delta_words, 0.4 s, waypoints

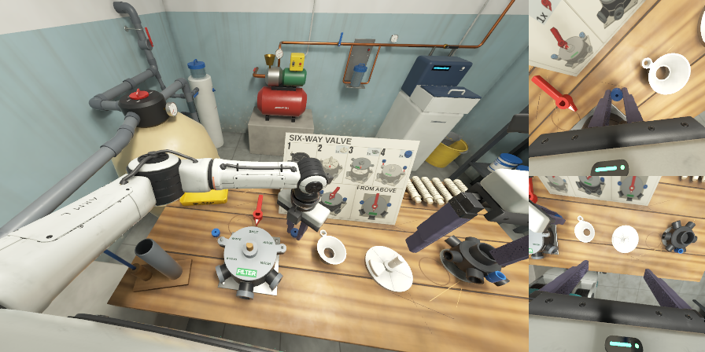R 335 308 120, 0 100 0, 99 0 -16, 128. L 98 529 261, 0 100 0, 74 0 -67, 25. Base. Head 9 46. Camera 587, 0 72 69, 100 0 0

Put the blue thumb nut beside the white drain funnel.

R right 0 L down 35 near 1 open 21 B500500500
